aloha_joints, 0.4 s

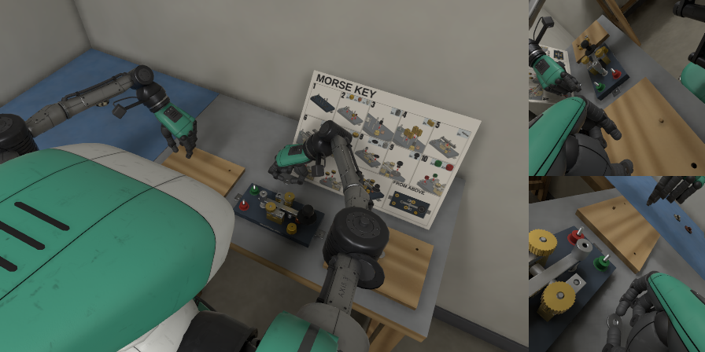R joints 82 5 -87 33 118 -71 -80, 586 17 27, 0 0 -100, -16 99 0, 7, tips 18 31 106, 18 62 108, 6 45 64, -10 42 58, -22 41 52. L joints 86 61 -86 77 123 -79 -83, 502 301 93, 0 0 -100, 6 100 0, 15, tips 15 -25 124, 15 -68 126, 6 -43 74, -10 -40 66, -21 -39 59. Torso joints 282. Base. Camera -45 -220 849, 58 28 -77, 44 -90 1
[1.506, 1.065, -1.509, 1.337, 2.155, -1.378, -1.451, 0.16, 0.015, -0.025, 0.124, 0.015, -0.068, 0.126, 0.006, -0.043, 0.074, -0.010, -0.040, 0.066, -0.021, -0.039, 0.059, 1.436, 0.080, -1.513, 0.580, 2.061, -1.236, -1.392, 0.08, 0.018, 0.031, 0.106, 0.018, 0.062, 0.108, 0.006, 0.045, 0.064, -0.010, 0.042, 0.058, -0.022, 0.041, 0.052, 0.282, 0.000, 0.000, 0.000]

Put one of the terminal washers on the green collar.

[1.506, 1.065, -1.509, 1.338, 2.155, -1.378, -1.451, 0.16, 0.015, -0.025, 0.124, 0.015, -0.068, 0.126, 0.006, -0.043, 0.074, -0.010, -0.040, 0.065, -0.021, -0.039, 0.059, 1.462, 0.112, -1.513, 0.727, 2.034, -1.205, -1.270, 0.00, 0.016, 0.034, 0.105, 0.019, 0.057, 0.106, 0.006, 0.045, 0.064, -0.011, 0.042, 0.057, -0.021, 0.041, 0.052, 0.282, 0.000, 0.000, 0.000]
